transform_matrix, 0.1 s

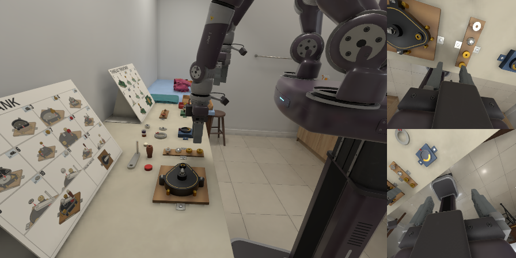R 366 -242 257, 0 0 -100, -16 -99 0, 94. L 396 48 98, 1 0 -100, 33 -95 0, 43. Base. Camera 273 661 387, 20 -90 -38, -97 -24 7
right matrix: 0.986 -0.165 -0.001 0.366 -0.165 -0.986 0.004 -0.242 -0.001 -0.003 -1.000 0.257; gripper: 0.094
left matrix: 0.945 0.326 0.008 0.396 0.326 -0.945 0.005 0.048 0.009 -0.002 -1.000 0.098; gripper: 0.043
base: 0.000 0.000 0.000

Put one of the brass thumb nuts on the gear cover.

right matrix: 0.986 -0.165 0.000 0.367 -0.165 -0.986 0.000 -0.242 0.000 0.000 -1.000 0.257
left matrix: 0.961 0.276 0.011 0.395 0.276 -0.961 -0.003 0.000 0.010 0.006 -1.000 0.081
